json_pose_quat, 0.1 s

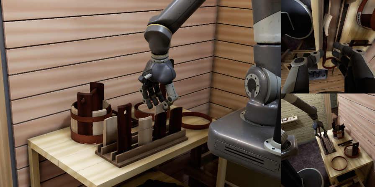R 450 19 177, 12 -22 -97, 99 -3 13, 25, tips 0 -25 176, 30 23 178, 0 23 178, -30 23 178. Base. Camera -373 1008 630, 65 -69 -31, -73 -69 2
{"arm": {"position": [0.450, 0.019, 0.177], "rotation": [0.122, 0.716, 0.687, -0.033], "gripper": 0.025, "thumb": [0.000, -0.025, 0.176], "index": [0.030, 0.023, 0.178], "middle": [0.000, 0.023, 0.178], "ring": [-0.030, 0.023, 0.178]}, "base": [0.000, 0.000, 0.000]}

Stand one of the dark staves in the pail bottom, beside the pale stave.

{"arm": {"position": [0.447, 0.023, 0.174], "rotation": [0.116, 0.723, 0.680, -0.033], "thumb": [0.000, -0.025, 0.175], "ring": [-0.030, 0.023, 0.177]}}
